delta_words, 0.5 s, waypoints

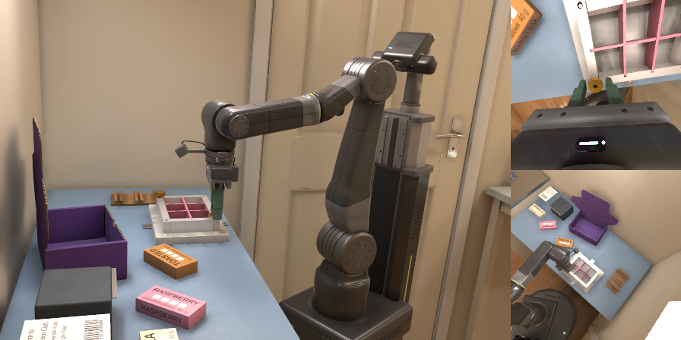R -63 419 1141, 0 100 0, -19 0 98, 36. Base. Camera 487, 2 26 96, 100 -7 0

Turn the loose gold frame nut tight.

R right 0 ccw 63 B500500500
